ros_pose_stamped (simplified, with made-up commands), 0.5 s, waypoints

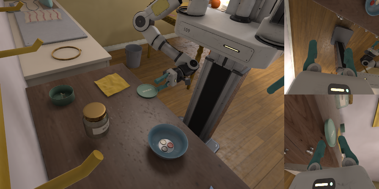R 310 -91 16, 97 -14 -21, 21 -3 98, 34. L 334 313 246, 0 0 -100, 0 -100 0, 72. Camera 788 289 479, -54 -53 -66, -75 66 8
right_pose: {position: {x: 0.3105, y: -0.0906, z: 0.0156}, orientation: {x: 0.586, y: 0.511, z: 0.412, w: 0.475}}
right_gripper: {position: 0.0341}
left_pose: {position: {x: 0.3339, y: 0.3126, z: 0.2461}, orientation: {x: -1.000, y: 0.000, z: 0.001, w: 0.000}}
left_gripper: {position: 0.0720}

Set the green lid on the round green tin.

right_pose: {position: {x: 0.3316, y: -0.0929, z: 0.0113}, orientation: {x: 0.586, y: 0.511, z: 0.412, w: 0.475}}
left_pose: {position: {x: 0.3341, y: 0.3128, z: 0.2462}, orientation: {x: -1.000, y: 0.000, z: 0.000, w: 0.000}}
